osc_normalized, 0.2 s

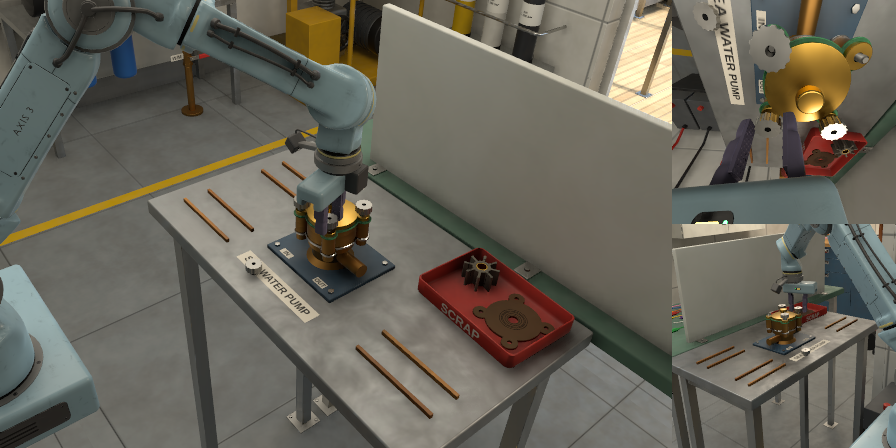R 564 -188 118, 0 0 -100, 95 32 0, 34. Base. Camera 31 -811 717, 52 61 -60, 78 -63 4

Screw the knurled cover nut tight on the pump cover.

[-0.025, 0.036, 0.000, 0.000, -0.001, 0.705, 0.08, 0.000, 0.000, 0.000]
